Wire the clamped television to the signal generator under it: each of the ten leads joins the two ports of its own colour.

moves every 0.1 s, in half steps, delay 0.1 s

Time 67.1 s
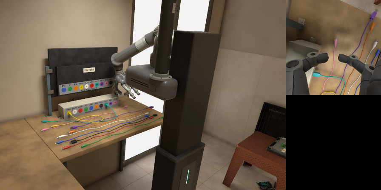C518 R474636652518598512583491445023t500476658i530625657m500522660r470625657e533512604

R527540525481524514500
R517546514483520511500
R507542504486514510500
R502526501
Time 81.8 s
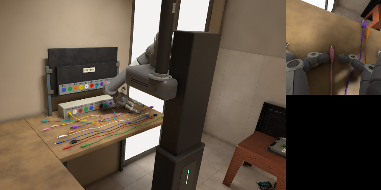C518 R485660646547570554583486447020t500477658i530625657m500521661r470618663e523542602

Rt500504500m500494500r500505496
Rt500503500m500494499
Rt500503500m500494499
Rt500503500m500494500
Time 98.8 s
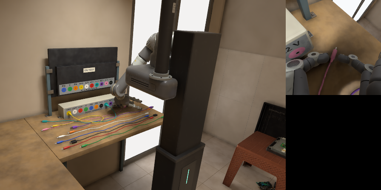C518 R478660651516570570599485493021t500477658i530625657m500521660r470625657e522530604

R500506500t500504500m500496500
R500512500500502500500
Rt500504500m500496500
Rt500503501m500496501
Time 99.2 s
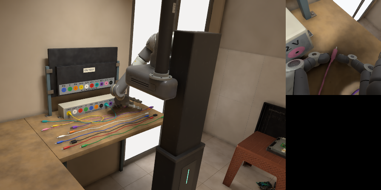C518 R477661651516570570599486492016t500479657i530625657m500518660r470625657e522531604

R504506498t500503501m500496501
Rm500495500
Rt500504500m500495500
Rt500504500m500495500
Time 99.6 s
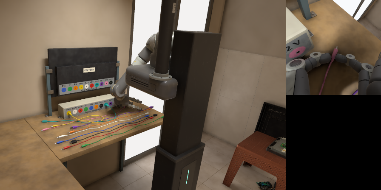C518 R477661651516570570599486492009t500482658i530625657m500514660r470625657e522531604

Rt500504500m500495500
Rt500502498i500499501m500493496r500499501
Rt500510493i500496503m500481486r500494505
Rt500518488i500493506m500470476r500493506
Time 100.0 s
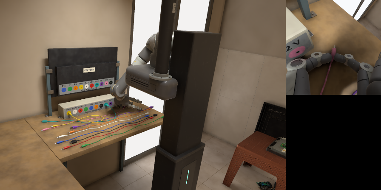C518 R477661651516570570599486492004t500484658i530625657m500512661r470625657e522531604

Rt500520486i500492507m500468473r500493506
Rt500522486i500492506m500466473r500492506
Ri500492506r500492506
Ri500509492r500507494
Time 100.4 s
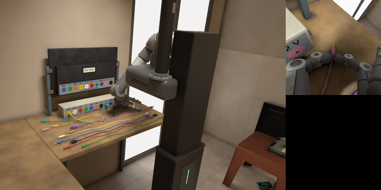C518 R477661651516570570599486492004t500484658i530617664m500511660r470619662e522531604

Ri500513489r500513488
Rr500516484
Rr500507493
Rr500501500
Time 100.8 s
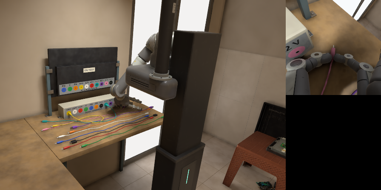C518 R477661651516570570599486492004t500484658i530625657m500511661r470627654e522531604

Rr500498502
Rr500497503
hold
hold
